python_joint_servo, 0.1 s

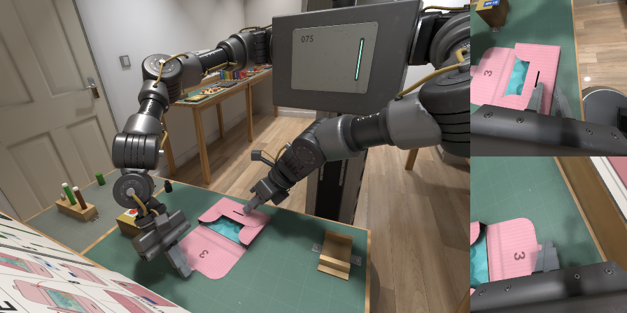R joints 86 15 -122 57 -33 32 -122, 654 -109 816, 0 50 -87, 100 0 0, 0. L joints 85 7 -120 112 -25 -32 -99, 419 -88 834, 21 -58 -79, -96 1 -26, 22. Torso joints 731. Camera 839 213 1265, -69 -56 -46, -59 80 -8
right.servo_j([1.498, 0.261, -2.138, 0.997, -0.574, 0.565, -2.130])
right.gripper.move(0.000)
left.servo_j([1.477, 0.119, -2.088, 1.950, -0.442, -0.561, -1.730])
left.gripper.move(0.022)
torso.move(0.731)

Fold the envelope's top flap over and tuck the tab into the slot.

right.servo_j([1.507, 0.272, -2.132, 1.024, -0.579, 0.552, -2.124])
left.servo_j([1.474, 0.116, -2.089, 1.943, -0.445, -0.556, -1.727])
